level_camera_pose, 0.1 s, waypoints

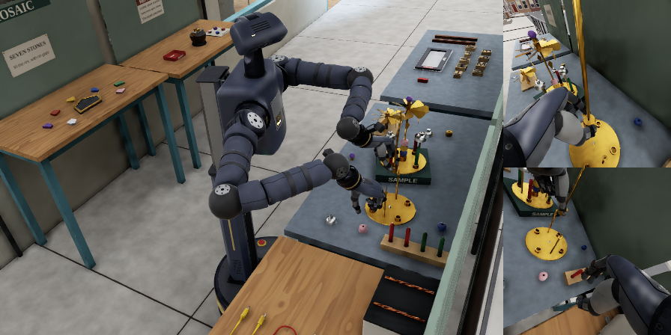R 249 918 1025, 0 100 0, 97 0 24, 32, tips 15 23 125, 24 70 125, 6 70 125, -10 41 66, -21 39 60. L 379 913 1219, 36 86 -35, -70 0 -72, 9, tips 15 -31 124, 15 -65 125, 6 -45 63, -10 -42 56, -22 -42 51. Base. Camera 1103, -6 58 81, 99 11 0
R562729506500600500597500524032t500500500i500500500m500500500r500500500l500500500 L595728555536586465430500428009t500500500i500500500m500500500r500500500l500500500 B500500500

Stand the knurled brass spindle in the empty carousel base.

R562729507500600500597500523033t500499500i500501500r500499500 L595731554536586464430500429000t501484495i502515495m500501500 B500500501
